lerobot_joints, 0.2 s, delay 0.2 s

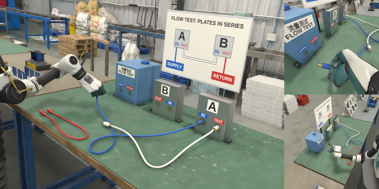R joints 11 8 91 -27 -77 112, 511 -382 877, 58 4 -81, -12 -98 -14, 0, tips 16 35 107, 19 55 108, 6 45 62, -10 43 56, -22 42 51. Torso joints 399. Base. Camera -617 -1103 1347, 87 37 -33, 41 -91 7
{"j1.pos": 11.2, "j2.pos": 8.1, "j3.pos": 91.4, "j4.pos": -27.2, "j5.pos": -76.7, "j6.pos": 112.0, "grip.pos": 0, "thumb_x.pos": 16.2, "thumb_y.pos": 34.9, "thumb_z.pos": 106.6, "index_x.pos": 18.6, "index_y.pos": 54.8, "index_z.pos": 108.4, "middle_x.pos": 6.4, "middle_y.pos": 45.3, "middle_z.pos": 62.4, "ring_x.pos": -10.2, "ring_y.pos": 43.0, "ring_z.pos": 55.9, "little_x.pos": -21.9, "little_y.pos": 41.8, "little_z.pos": 50.8, "t1.pos": 398.8, "forward.pos": 0.0, "left.pos": 0.0, "turn_left.pos": 0.0}

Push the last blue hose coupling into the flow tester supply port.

{"j1.pos": 12.4, "j2.pos": 7.8, "j3.pos": 89.2, "j4.pos": -28.2, "j5.pos": -76.7, "j6.pos": 114.7, "grip.pos": 0, "thumb_x.pos": 19.2, "thumb_y.pos": 48.0, "thumb_z.pos": 99.5, "index_x.pos": 21.5, "index_y.pos": 42.7, "index_z.pos": 101.2, "middle_x.pos": 6.4, "middle_y.pos": 44.5, "middle_z.pos": 62.8, "ring_x.pos": -10.6, "ring_y.pos": 42.8, "ring_z.pos": 55.7, "little_x.pos": -21.4, "little_y.pos": 41.4, "little_z.pos": 50.9, "t1.pos": 398.8, "forward.pos": 0.0, "left.pos": 0.1, "turn_left.pos": 0.0}
